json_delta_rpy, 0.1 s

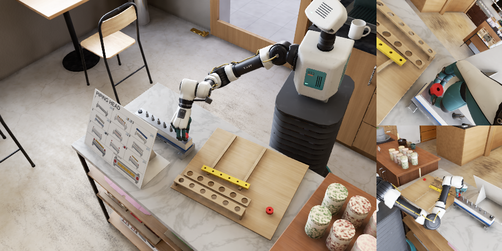R 518 -435 930, 0 1 -100, 99 10 0, 24, tips 15 26 124, 24 65 126, 6 66 125, -10 43 56, -22 42 51. Base. Camera 1431 194 2160, -57 -38 -73, -50 86 -6

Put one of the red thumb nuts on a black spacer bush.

{"arm": {"position": {"x": -0.5, "y": -0.7, "z": 0.1}, "rotation": {"roll": 0.1, "pitch": 0.0, "yaw": -4.1}, "grip": 0.09}}
